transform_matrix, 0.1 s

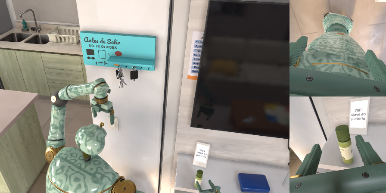R 460 -515 155, 75 64 -18, 65 -76 1, 66. L 280 55 522, 0 0 -100, 0 -100 0, 110. Camera -525 -694 1404, 71 43 -56, 52 -85 1
right matrix: 0.135 0.647 0.750 0.460 0.125 -0.762 0.635 -0.515 0.983 0.008 -0.184 0.155; gripper: 0.066
left matrix: 1.000 0.000 0.000 0.280 0.000 -1.000 0.000 0.055 0.000 0.000 -1.000 0.522; gripper: 0.110

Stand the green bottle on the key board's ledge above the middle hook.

right matrix: 0.148 0.642 0.753 0.463 0.138 -0.767 0.627 -0.526 0.979 0.011 -0.202 0.128
left matrix: 1.000 0.001 0.000 0.280 0.001 -1.000 0.000 0.056 0.000 0.000 -1.000 0.522
